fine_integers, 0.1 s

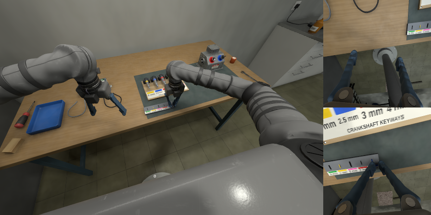R 507 -199 25, 0 0 -100, 3 -100 0, 10. L 440 135 161, 0 0 -100, -25 -97 0, 124. Camera 91 -19 596, 58 -15 -80, -26 -97 0
50686,-19950,2499,-31402,-468,-5,992,44018,13541,16097,31169,-3903,12,12400

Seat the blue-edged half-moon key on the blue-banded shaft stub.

51338,-19653,3255,-31420,-477,-6,1000,44047,13523,16085,31168,-3903,8,12400
